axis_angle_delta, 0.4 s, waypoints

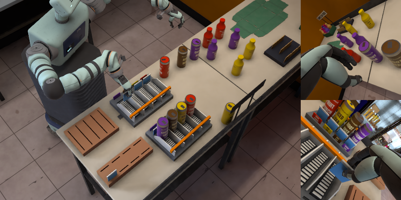R 539 -130 150, 0 0 -100, 95 -30 0, 0, tips 14 34 104, 19 46 105, 4 45 103. L 551 342 213, 0 0 -100, -83 -56 0, 23, tips 13 -22 104, 20 -57 105, 5 -57 105. Base. Camera 1129 -915 1511, -29 49 -82, 86 51 0

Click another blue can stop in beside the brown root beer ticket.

right position: -3.8 6.9 -2.3; rotation: 0.48 0.85 0.20 0.4; thumb: 0.1 1.3 -0.5; index: -0.1 -0.7 -0.3; middle: 0.0 -0.6 -0.3
left position: 0.0 0.1 0.0; rotation: -0.29 -0.63 -0.72 0.1; gripper: 2.3; thumb: 0.0 0.1 0.0; index: 0.0 0.0 0.0; middle: -0.1 0.0 0.0
base: 0.0 0.0 0.0
